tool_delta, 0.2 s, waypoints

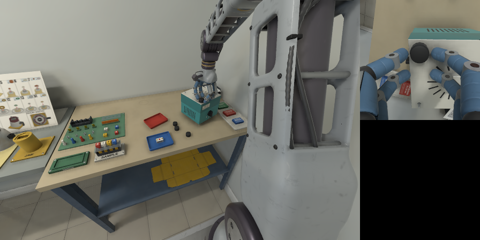R 123 333 599, 0 100 0, -66 0 75, 32, tips 19 -24 147, 18 24 147, -18 23 147, -18 -23 147. Base. Head -19 39. Camera 503, 0 63 78, 100 0 0

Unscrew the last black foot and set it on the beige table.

R503491500500500560499t500499500i500500500m500500500r500500500
